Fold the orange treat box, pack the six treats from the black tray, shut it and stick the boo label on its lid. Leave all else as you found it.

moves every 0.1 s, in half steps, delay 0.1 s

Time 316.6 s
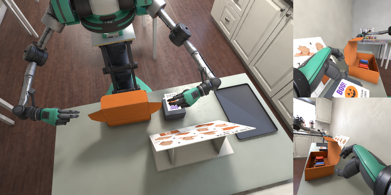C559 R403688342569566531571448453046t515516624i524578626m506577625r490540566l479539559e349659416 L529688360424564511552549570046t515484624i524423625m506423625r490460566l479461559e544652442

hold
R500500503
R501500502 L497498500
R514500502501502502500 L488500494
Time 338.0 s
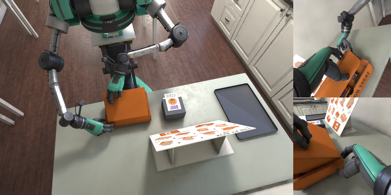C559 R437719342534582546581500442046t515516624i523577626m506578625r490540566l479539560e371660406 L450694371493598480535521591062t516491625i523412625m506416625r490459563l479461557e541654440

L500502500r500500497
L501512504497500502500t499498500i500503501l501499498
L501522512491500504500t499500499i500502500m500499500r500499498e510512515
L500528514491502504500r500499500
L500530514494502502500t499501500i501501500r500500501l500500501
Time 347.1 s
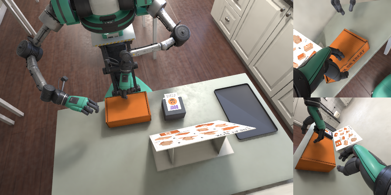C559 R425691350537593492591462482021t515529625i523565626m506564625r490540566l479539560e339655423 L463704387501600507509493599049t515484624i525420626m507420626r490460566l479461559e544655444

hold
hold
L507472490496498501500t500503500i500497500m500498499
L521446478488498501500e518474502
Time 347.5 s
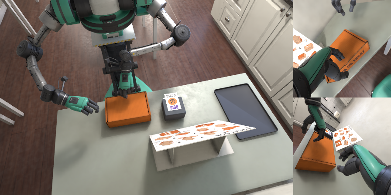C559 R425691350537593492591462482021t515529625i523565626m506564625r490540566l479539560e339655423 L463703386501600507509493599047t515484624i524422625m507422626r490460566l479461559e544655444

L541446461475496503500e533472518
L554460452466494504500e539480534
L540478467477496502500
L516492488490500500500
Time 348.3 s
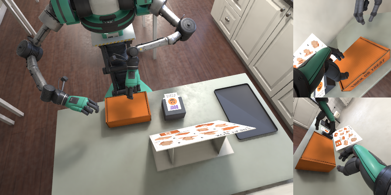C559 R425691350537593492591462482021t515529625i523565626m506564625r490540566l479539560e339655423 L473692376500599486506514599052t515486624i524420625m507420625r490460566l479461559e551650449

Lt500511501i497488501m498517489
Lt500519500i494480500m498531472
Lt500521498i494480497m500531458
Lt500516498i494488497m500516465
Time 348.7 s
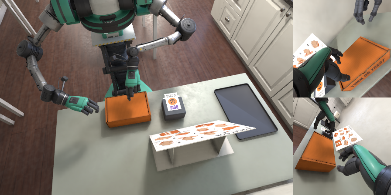C559 R425691350537593492591462482021t515529625i523565626m506564625r490540566l479539560e339655423 L473692376500599486506514599062t515501625i520402626m506445605r490460566l479461559e551650449

Li498495498m501506482
Li498496498m501502493
Li499497499m501501495
Lm500500496
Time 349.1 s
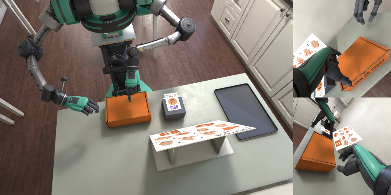C559 R425691350537593492591462482021t515529625i523565626m506564625r490540566l479539560e339655423 L473692376500599486506514599070t515512623i515397625m506457576r490460566l479461559e551650449

Rt500502500i500498500m500499500 Lt500495501i499501500
Rt500506500i500494500m500495500 L537500508483496500500t500488501i500508501
Ri500494500 L592498518460490502500t500484501i500511501
Rt500505500i500494500m500495500 L624500532448488503500t500487500i500513500
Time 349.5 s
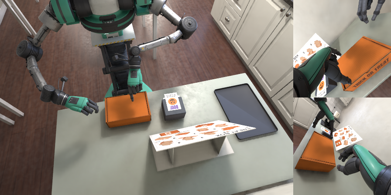C559 R425691349537593493591462482014t515532625i524561626m506562625r490540566l479539560e339655423 L479692377500597477503523597060t515504624i515402625m506456574r490460566l479461559e554650452

Rt500505500i500493500m500495500 L627500540444488501500t500492501i500509501m500500499r500500499
Rt500505500i500494500m500495500 L619506550447488498500t500498500i500501500m501500500
Rt500505500i500494499m500495500 L612514560452490498500t500494500i500503500
Rt500505500i500496499m500495500 L607522571454490498500t500490500i500509500
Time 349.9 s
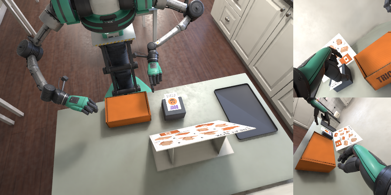C559 R425691350537593492591462482000t515539625i524553626m506555625r490540566l479539560e339655423 L509693387506578438494563578045t515493624i515411626m507456574r490460566l479461559e567641487

Rt500506498i499495499m500497499 L603530579456490497500t500489500i500511500
Rt502519492i497490496m499491495r500500497l500500498 L580550563458492496500t500489500i500511500m499500500
Rt503529485i496485493m499487492l500500497 L550578536463496497500t500491500i500512500e490550485
Rt502519492i497490496m499492496r500500497l501500497 L522566514476500497500t500492500i500512500
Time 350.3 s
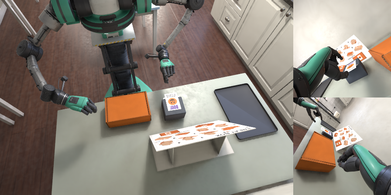C559 R425691350537593492591462482000t515545623i524549625m505550624r490540564l479539558e339655423 L526703399512555417492583555024t515480624i515425626m506457574r490460566l479461559e567641494

Rt502509497i498495498m501497499r500500497l501501497 L505528504t500493500i500506500
Rt500494502i499502501m503503502r500500497 Lt500497500i500504500
Rr500500497l500500498 Lt501497499i501506499
Rt499495501i500499500m500503501r500501497l500500498 Lt501490498i502513497m500500497r500500498l500499498
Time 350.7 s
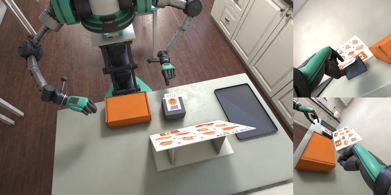C559 R425691350537593492591462482000t516549621i525551626m506549623r490540561l479540555e339655423 L527706399512552415493586551015t515474625i515432626m506457574r490460566l479461559e566644492

Rt498495501r500501499l500501499 Lt500499500i499500500m501500500r500500501l500500501
Ri500499500m499503502r499502500l500501500 L502500499i499496501m500500501r500500501l500500501
Rt498495501 L502500499
Rm500503502l500500501
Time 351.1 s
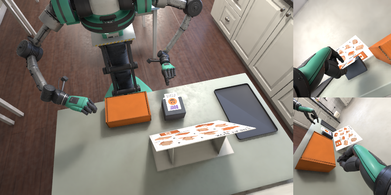C559 R425691350537593492591462482000t515548621i525550626m505549624r490542560l479541554e339655423 L527706399512552415493586551012t515473624i515434626m506457575r490460566l479461560e566644492

hold
Rt498495500i501501500
Rm499504502
Rt497495501 L503502493
Rt497495501i501503501m499505502r500499500 L504512475
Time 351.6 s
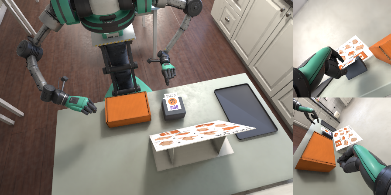C559 R425691350537593492591462482000t515547620i525548625m505548624r490542560l478541555e339655423 L527706399512552415493586551013t515473624i515434626m506456575r490460566l479461560e566644492

L507518458
L507514451
L505506452
Rt500507497i499496499m500496499 L506500454
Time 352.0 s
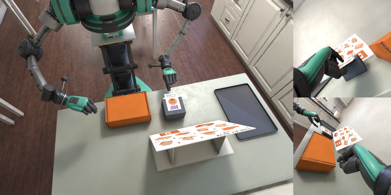C559 R425691350537593492591462482000t513543621i526551626m504553626r490541560l478540555e339655423 L529709389512551415493586551013t515473624i515434626m506456575r490460566l479461560e565649488

Rt503522490i496488495m499489494 L504500460
Rt505532481i494483491m499483489r500501498l500500499 L501498477
Rt503524487i494489494m501487492r500501497l500501498
Rt501508496i499496497m500495497
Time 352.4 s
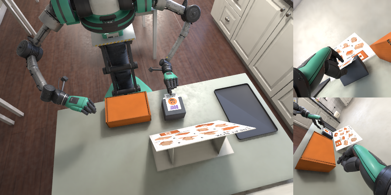C559 R425691350537593492591462482000t515556616i521545623m506547622r490542559l478541554e339655423 L530709383512552415493586551013t515473624i515434626m506456575r490460566l479461560e564650486

Rt499499501i503499499m498499500r500501497l500501498 Lt500496500i500505500
Rt497492505i504505502m498503503l500501498 Lt500495500i500506500
Rt497485507i502507502m501506504r500501498l500501498 Lt500495500i500506500
Rr500501500l501500500 Lt500496500i501506500
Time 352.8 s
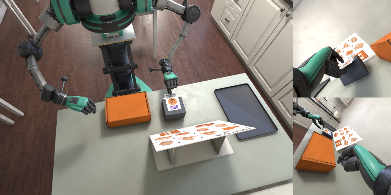C559 R425691350537593492591462482000t515555618i525547623m504549624r490543556l478542551e339655423 L530709383512552415493586551006t515469624i516439626m506456575r490460566l479461560e564650486

Rr500500502l501499502 Lt500496500i501506500
Rr500499503 Lt500496500i501506500
Ri502503502r500499503l501499502 Lt500496500i501506500
Rr500499502l501499502 Lt500496500i500505499
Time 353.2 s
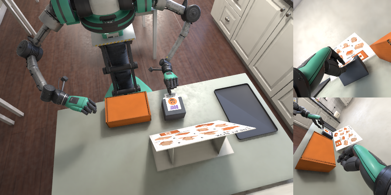C559 R425691350537593492591462482000t515555618i525549624m504549625r490542559l478541553e339655423 L530709383512552415493586551000t515464624i517446626m506457575r490460566l479461560e564650486

Rt496487504 Lt500495500
Lt500499499
Rt495487504 Lt501492497i502510497m500500498r500500498l500500499
Lt501485494i503518493m500500497r500500497l501500497
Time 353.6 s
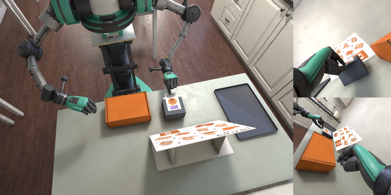C559 R425691350537593492591462482000t515553618i526549625m504549625r490541560l479540554e339655423 L530709383512552415493586551000t515462624i516448626m506456574r490460566l479461560e564650486

Lt502481492i504521490m500500497
L500496503i502520491m500500497r500500497l501500497
L497480512t501481492m500500497r500500497l501500497
Rt495488504 L497462527t502482493m500500497r500500497
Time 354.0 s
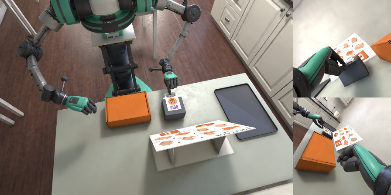C559 R425691349537593493591462482000t515553618i526549625m504549624r490541560l479540554e339655423 L530707384512552415493586551000t515460623i518450625m506456570r490460562l479461556e565649486

Ri502502501 L496442542m500500497r500500497l500500498
L490430544m500500497r500500497l500500498
Ri501502501 L477428536m500500497l500500498
Ri500501500 L455436520
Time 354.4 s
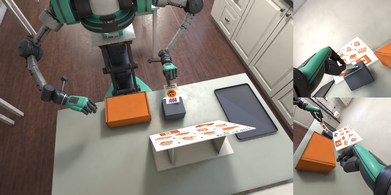C559 R425691350537593492591462482000t515550619i528552626m504549625r490541560l479540554e339655423 L527694393512552415493585552000t515459623i518450625m506456566r491460559l479461553e568638494

L423456496498500501500m500500497r499499498l500499499
Ri499499499 L398474474
Rt499507497i497495498m500496498r500500501l500500501 L383486461e470584430
Rt502523489i495488495m500488493r499500500l500500501 L380488456499498498500t504484494m500499499r500498499l500499499e456590418
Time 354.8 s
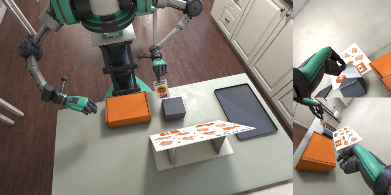C559 R425691350537593492591462482000t511543621i526550625m504553626r490541560l479540555e339655423 L507687389512552415492586551000t515459623i518450625m506456563r490459557l479460552e565649486

Rt505533481i494483492m499483489r500501498l500500499 L378490457e442590419
Rt499488503i500505502m502500501r500499505l500499505 L378490457e429586421
Rt497482508m502503503 L378490457e418576423
Rt495481508r500499506 L379490458e409566425
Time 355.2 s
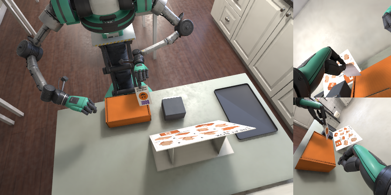C559 R425691350537593492591462482000t514555616i522544622m504550625r490540564l479539559e339655423 L480685378513552416492586551000t515459623i518450625m506455563r490458556l478459551e550668467

Ri504508503 L379490458e402554428
Rt494483506 L393492464e408540440
Ri503506503 L439494480498500501500
Ri503506503m500503501
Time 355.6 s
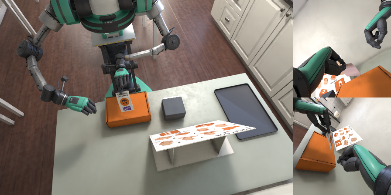C559 R425691349537593492591462482000t515554617i524547624m504550626r490540566l478539560e339655423 L459683371514552416492586551000t515459623i518450625m506455563r490458556l478459551e532677455

Rt493483505i503506502
L504500502500502500500
Ri502503501m500503502 Lt505484493r500499499l500499500
Rt494480504i502503501m499503502 L500502497499498506500
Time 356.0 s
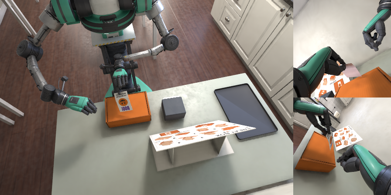C559 R425691350537593492591462482000t515552618i526549625m504549625r490540566l478539560e339655423 L460683371513552415492586551000t515459623i518450625m506455563r490458556l478459551e532676455

Rt494483503i502502500m499502501r500500498l500500498 L501506492497492520500
Rt494485503i501501500r500500497 L502510489496488532500
Rt496496501i499499500r500500497l501500497 L503512488495486538500
Rt501510497i497495498m500495497r500500497 L505516489494488533500
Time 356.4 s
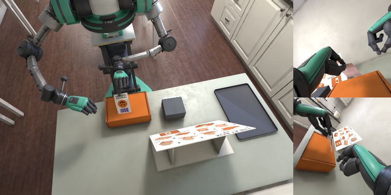C559 R425691350537593492591462482000t509536621i528551626m503551626r490540564l478539558e339655423 L460685368509551415471583547000t515459623i518450625m506455563r490457556l478458551e527680456

Rt504520493i495490496m500490494r500500497l501501498 L503520493497492520500
Rt504517494m500491495r500500497l500500498 L501526502499496508500e491504501
Rt502508498i498498499m502495497r500500497l500500498 L499528513
R514502502t500497501i500504501m503499499r500500497l500500498 L497530520
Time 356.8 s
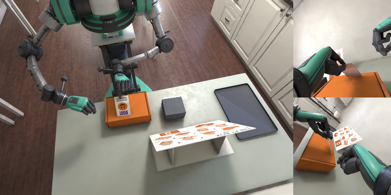C559 R425691350537593492591462482000t511545619i524544623m502549625r490540560l479540555e339655423 L460691369507550414461581544000t515459623i518450625m506455563r490457556l478458551e525682457

R553510506500498497500t500493502i501505502m503501500r500501497l501501498 L497532524
R591516506499498496500t500493502m502500500l500501498 L497532524t506484494
R606520508499498496500r500502500l500501499 L500534520
R607518509499496496500t499498501i499500500m500499500r500501501l500500501 L499534516
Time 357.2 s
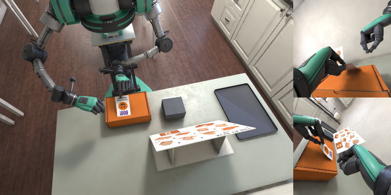C559 R442695351539592493590460483000t512538621i525549625m504550626r490541558l479541553e347660419 L459698373507550414461581544000t515460623i518450625m506455563r490457556l478458551e524684461

R606518510498496497500t501508498i498496498m500495498r500500502e558520471 L498534514
R592516508498498497500t502516495i497493497m500492496r499500500l501500500e551516476 L498528511
R552508504i498493497m500492495r499501498l500501498 L499514506
Rt501508498i499497499m501495497r500501497
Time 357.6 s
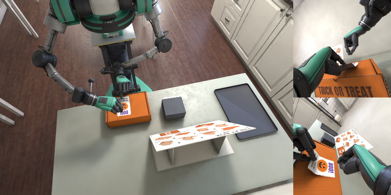C559 R460698353541591494590458485000t512543621i523546624m503549625r490542558l479541553e358664414 L459704375507550414461581544000t516460623i518450625m506455563r490457556l478458551e523685462

Rt501497501i500501501m502499500l500501498 L498498501
Rt501495501i500503501m502501500r500501499
Rr500500501l501499501
Rr500499502l501499502
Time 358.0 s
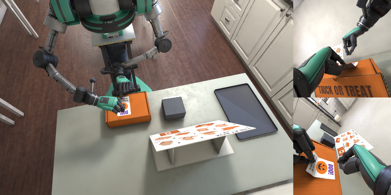C559 R460698353542591493590458485000t513539622i523547625m505550626r490543556l478542551e358664414 L459704375508550414461581544000t515460623i518450625m506455563r490457556l478458551e523685462

Rm500499500r500499503l500499503
Ri501502501m500499500 L498498501
hold
Rt501501500m500499499r500500501
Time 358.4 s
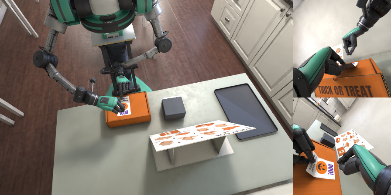C559 R460698353542591493589458485000t513538622i523546624m505549625r490542559l478541554e358664414 L459704375507550414461581544000t515460623i518450625m506455563r490457556l478458551e523685462

Rt501506499i499499499m500497498 L498500501
Rt501513496i498495497m500493496l501500500 Lt507482493i503520491
R500512503t502522491i497491495m499489494r500500499l501500499 Lt508471485i506530482r500500501
R499530508t501512496i499495498m500493497r500501497l501501498 Lt509466480i508536476
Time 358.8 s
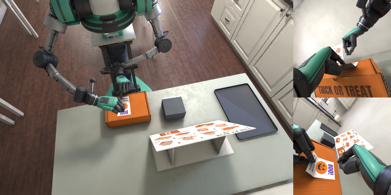C559 R460699353542591493590458485000t513542622i523546624m507549625r490542560l479541554e358664414 L459704376507550414461581544000t515460623i517451625m506455563r490457556l478458551e523685462

R498540511t500502499i500499500m498498499 Lt509463479i509536476
R498540511t499497501i500502501m497500500r500501497l500500498 Lt509467482i508533479r500500499
R499538508r500500499l500500499 L501498502t504484494i503516493
R500534503t500498500r500499501l500499501 L501496502t500501500i500499500r500500499
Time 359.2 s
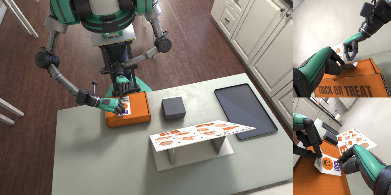C559 R460707355542591493589458485000t513540622i523548625m505549625r490543557l479541552e358667416 L459704375507550414461581544000t515459623i517451625m506455563r490457556l478458551e523685462

R500522500r500499502l500499502 L502496499t500501500r500500501
R500512500500500500500t501507497i499495498m500495497r500499503l500499503 L503496498t501502500i500499500
R500500500t502520491i497488494m499488492l500500501 L503496498t501502500i500499500
R501486502t504530483i495482490m498482488r499501499l500501499 L503496498t501501500
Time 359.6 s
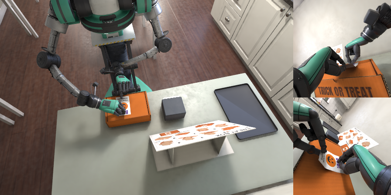C559 R459710355542591493589458485000t514543621i524546624m507549625r490541560l478540554e359668418 L459703375507550414461581544000t515462624i517449625m506455563r490457557l478458551e523685462

R500480517t503525487i495487494m497486491r499501497l501501498 L503496498t500507500i499491500m500500502r500501501l500501501
R495488541t501516492i496494497m496490494l501501498 L503496500t500515500i498485500m500501505r500502503l501502503
R494506539t501507496i499496498m497494497r500501497l500501498 L501494502t500523500i498481500m500501504r500501503l501502506
R497522517t500499499i501500500m496498499l500501498 L501494502t500521499m500501506r500501507l500501504
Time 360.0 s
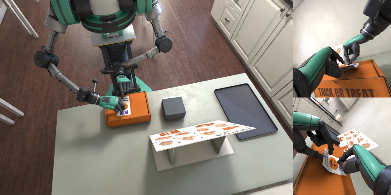C559 R459707361542591493589458485000t514544620i522547624m508550625r490542557l479541552e356667419 L460702375507550414461581544009t515472624i516439625m506456566r490459559l478460553e524685462

R500522503t500492501i502503501m497502501r500501498e503502500 L502496499t501516499m500499504
Rr500501500l500499500 L502496499m500499504r500501505l500500502
Rt502503499i499498499m500497499r500499503l501499502 L500496500i500499500m500500502
R500504500t503518492i496489495m500489493l501499503 L500496500t500501501m500500502
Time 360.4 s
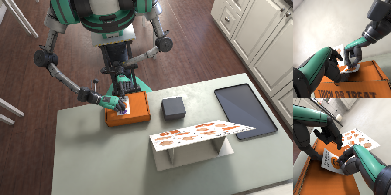C559 R459710361542590493589457485000t514541619i525549625m505550626r490543556l478542551e355668420 L460701375507550414461581544033t515490623i515428625m506456571r490460565l478460557e524684462

Rt505529485i494483492m499483489r500499501l501500501 L500496507t500498501m500500502l500500501
Ri495485492r500501499 L498498518t500492501m500500502e507498503
Rt505524487r500501498l500501498 L496500525t500489501
Ri495484491 L497498527m500500501l501501501
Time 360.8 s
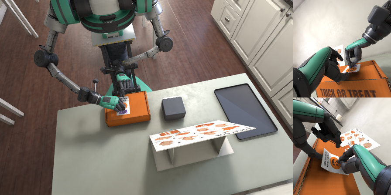C559 R459710361542590493589457485000t515547619i523548625m506547623r490543557l479541552e355668420 L460701378507550414461581544030t515486624i515427625m506456573r490460566l478460559e525684463

Rt504524486m498486491 L499496526502502496500t499494500
Rt504524486 L502492523503508490500
Rt504523487i496484492r500500499 L509480516508518477500t500499500
Rt502516491i497488494m498490494r500501498l500501498 L516464508512530462500t500502500i500498500
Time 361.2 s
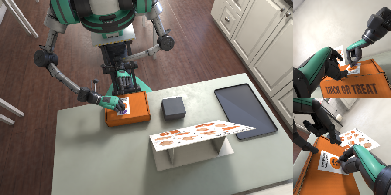C559 R459710361542590493589457486000t515548619i523548625m506547623r490543556l478542551e355668420 L460699383506553415472582549022t515479624i515427625m506456574r490460566l479461559e531682465

Rt501508495i499492497m498494497 L536464502512532462500t500508500i500493500e590438499
Rt499500499i500497499m498498500r500501498 L559474497511526475500t500510500i500490500e594428511
R500488500t497492502i499502501m498502502r499501498l499501498 L589482493509522489500e598416533
R498468501t498490503i500504502m501503503r499500500l500499501 L613484490507520495500e600400554
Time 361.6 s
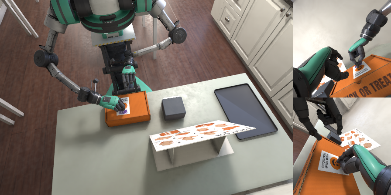C559 R459710362542591493589458485000t515546619i525549625m504547624r490544554l478543549e355667420 L472693383500559419500581559035t515488624i515418625m506456574r490460566l479461559e551667468

R500468500t498491502r500499503l501498503 L627486488507518500500e589392566
R500486500i500501500r500498505l502498505 L628488490508518501500e571390572
Rt500507498i498495498m500496497r500498505l501498504 L628488490506518501500e551396572
Rt503523491i497489495m500488492 L627486488506516501500
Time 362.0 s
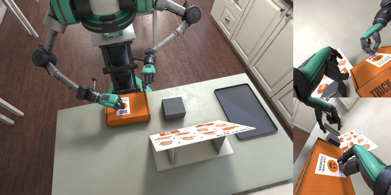C559 R459706362542591493589458485000t513539621i524547625m505549625r490542558l478541553e354666419 L499690381489562423509578562037t515489624i515417625m506456574r490460566l479461559e566644484

Rt505533483i496486492m499484488r500500499l501500500 L590492492507510500500
Rt505525487i496491495m499487492r500501497l501501498 L538498498
Rt503516492i498496498m498491495 L506500498500502500500
Rt502507496i502497499m498495497r500501497l500501498
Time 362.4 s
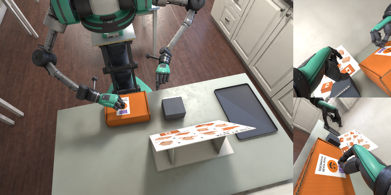C559 R459706362542591493589458485000t512545619i520547624m505549625r490542557l479541552e354666419 L511689381485565425513576563037t515489624i515417625m506456574r490460566l479461559e569636490

Rt502498500i504500501m500499500l500501498
Rt501491502i502504501m503503501r500501498
R494502516500502500500i501504501m501502501r500501500l500500501
R488510538500504500500r500499502l500499502
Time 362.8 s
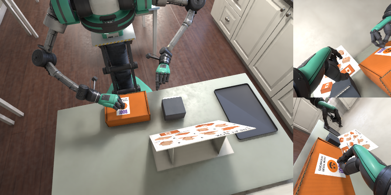C559 R459706362542591493589458485000t514541620i524547625m505550625r490543555l478542550e354666419 L511689381485565425513576563037t515489624i515417625m506456574r490460566l479461559e568636490

R488522535t500499500i501503501m500499500r500499504l501499503
R494528516t502515495i499495498m500492496r500499504l501499503
R500522503t504529487i496488494m499485491r500500501
R502510499t505530484i496487492m499485489r500500498l500500499
